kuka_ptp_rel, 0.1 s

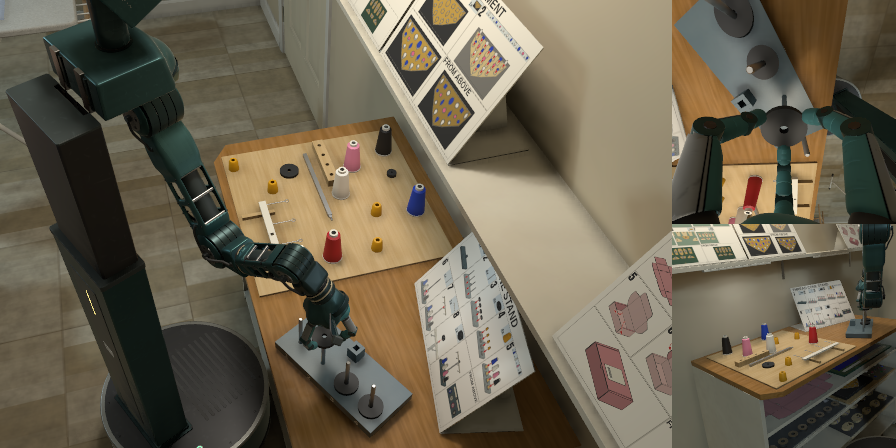R joints 85 27 100 17 -91 160, 154 -469 151, 1 2 -100, -53 85 1, 50, tips 0 -32 151, 29 17 152, -30 17 152. Torso joints 708. Base. Camera -432 -1073 1440, 48 48 -74, 74 -68 4

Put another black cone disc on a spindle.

PTP_REL {A1 -0.35, A2 0.02, A3 -1.20, A4 -0.57, A5 0.64, A6 -0.19}
GRIP(35.4)
